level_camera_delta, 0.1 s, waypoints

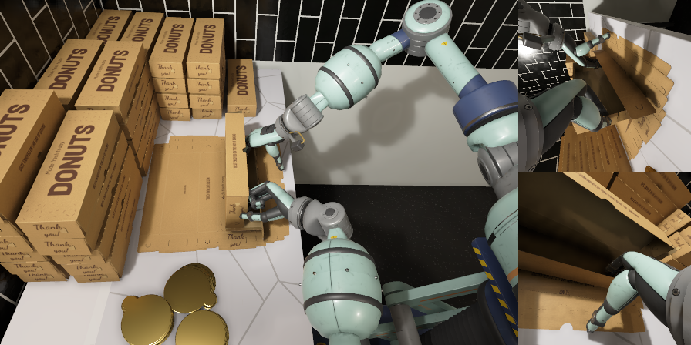R 40 681 603, 4 100 -1, -96 4 27, 96, tips 15 -12 123, 21 106 124, 4 106 125, -13 107 122. L 0 621 398, -85 52 -7, 9 0 -100, 0, tips 15 -41 124, 16 -55 126, 6 -44 70, -10 -40 63. Camera 701, 4 77 64, 100 -5 0

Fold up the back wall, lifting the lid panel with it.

R504508500498500495500t500500500m500493502 L502503502501500498500t500499500i501503499m500500501r500500500
